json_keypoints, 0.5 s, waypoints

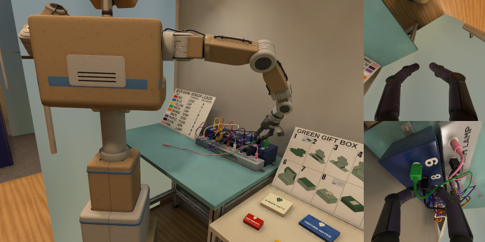R 193 -680 955, 44 19 -88, -35 94 3, 11, tips 0 -14 145, 0 13 146. L 341 200 1130, 33 10 -94, -27 96 1, 20, tips 0 18 146, 0 -18 147. Base. Camera -833 -297 1352, 96 2 -29, 3 -100 3
{"right": {"points": [139.8, -702.8, 1060.5, 198.3, -694.3, 954.9, 187.7, -665.6, 955.8], "thumb": [0.0, -14.0, 144.8], "index": [0.0, 13.2, 146.2]}, "left": {"points": [302.2, 188.3, 1242.9, 335.9, 219.3, 1130.1, 346.8, 180.5, 1129.9], "thumb": [0.0, 18.5, 146.2], "index": [0.0, -18.5, 146.7]}, "base": [0.0, 0.0, 0.000]}

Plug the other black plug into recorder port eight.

{"right": {"points": [138.6, -704.1, 1064.1, 197.0, -697.6, 958.1, 185.1, -665.1, 959.1], "thumb": [0.0, -18.6, 145.4], "index": [0.0, 17.6, 145.9]}, "left": {"points": [302.8, 186.2, 1243.1, 336.4, 217.5, 1130.4, 347.4, 178.3, 1130.1], "thumb": [0.0, 19.3, 146.2], "index": [0.0, -18.8, 146.0]}, "base": [0.1, 0.0, 0.000]}
